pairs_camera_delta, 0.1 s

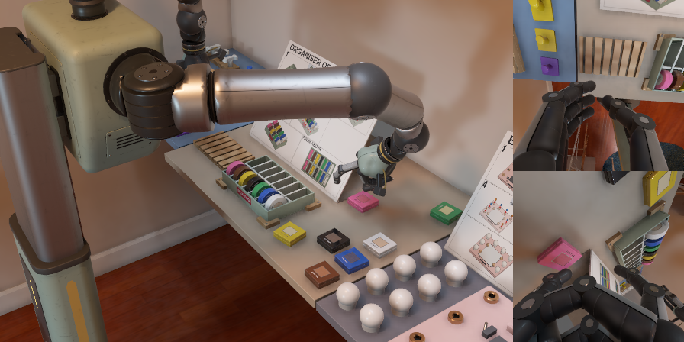R 228 28 1657, -46 45 76, -89 -24 -40, 64, tips 0 -50 143, 23 -44 48, 0 31 146, -23 -45 45. L -157 -190 1860, 3 84 55, 54 45 -72, 10, tips 0 15 145, 23 -13 147, 0 -13 147, -23 -13 146. Base. Camera 1020, -3 -84 -55

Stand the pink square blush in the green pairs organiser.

R: position x=+15 y=-3 z=+5 rotation rx=+4.7 ry=-4.0 rz=-13.4 grip=-1 thumb thumb_x=+0 thumb_y=+0 thumb_z=+0 index index_x=+0 index_y=+1 index_z=+0 middle middle_x=+0 middle_y=+0 middle_z=+0 ring ring_x=+0 ring_y=+0 ring_z=-1 | L: position x=+0 y=+0 z=+0 grip=-1 thumb thumb_x=+0 thumb_y=-1 thumb_z=+0 index index_x=+0 index_y=+0 index_z=+0 middle middle_x=+0 middle_y=+0 middle_z=+0 ring ring_x=+0 ring_y=+0 ring_z=+0 | base forward=+0 left=+0 turn_left=+0.0
